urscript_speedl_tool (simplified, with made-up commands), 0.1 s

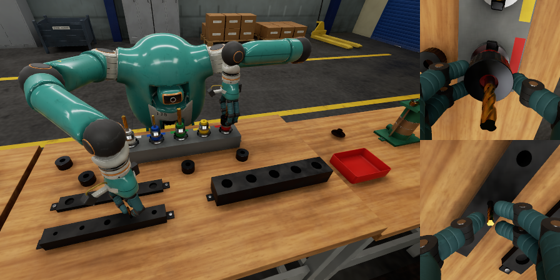R -190 482 302, 0 100 0, -80 0 60, 9, tips 0 -14 145, 12 12 147, -12 13 147. L 80 428 664, 1 100 -1, -34 1 94, 38, tips 0 28 145, 12 -28 146, -12 -26 146. Base. Camera 549, 2 63 78, 100 -3 0

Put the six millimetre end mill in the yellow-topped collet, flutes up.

right: speedl(in_tool([0.000, 0.000, 0.000, 0.00, 0.00, 0.00]), a=5)
right: rq_move(254)
right: set_thumb([0.000, 0.021, 0.001])
right: set_index([0.000, -0.018, 0.001])
right: set_middle([0.000, -0.019, 0.001])
left: speedl(in_tool([0.000, 0.000, 0.000, 0.00, 0.00, 0.00]), a=5)
left: rq_move(174)
left: set_thumb([0.000, 0.011, 0.002])
left: set_index([0.000, -0.022, 0.001])
left: set_middle([0.000, -0.023, 0.001])
set_base([0.000, 0.000, 0.00])
